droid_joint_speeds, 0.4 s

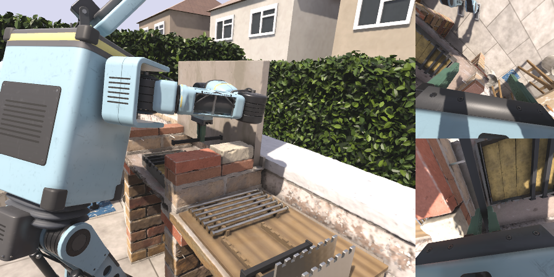R joints 99 53 -79 115 86 -95 96, 437 -249 214, 0 0 -100, 57 82 0, 14. L joints 129 67 -78 124 115 -110 63, 342 308 400, 0 0 -100, 0 100 0, 110. Torso joints 465. Base. Camera -538 -707 506, 89 39 -26, 41 -91 5

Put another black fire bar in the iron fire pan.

[-0.21, -0.69, -0.21, -0.49, -0.34, 0.22, 0.21, 1.00, 0.00, 0.00, 0.00, 0.00, 0.00, 0.00, 0.00, 0.00, 0.001, 0.000, 0.000, 0.000]
